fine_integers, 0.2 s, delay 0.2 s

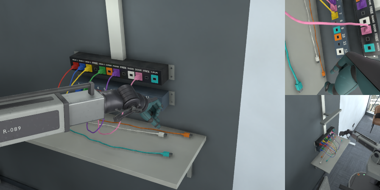R 705 -299 142, 29 -47 -83, 87 49 2, 9, tips 16 27 122, 15 67 123, 6 36 87, -9 32 79, -18 33 70. Base. Camera -254 -810 820, 76 45 -46, 49 -87 -5
70463,-29935,14169,13244,22366,-3704,945,1558,2734,12216,1526,6747,12288,622,3611,8692,-908,3159,7862,-1836,3256,7034,0,0,0

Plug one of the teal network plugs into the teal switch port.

69814,-33289,5888,15208,21394,-4638,898,1545,2747,12216,1520,6736,12309,608,3628,8626,-920,3155,7839,-1831,3292,7093,3,-2,-1
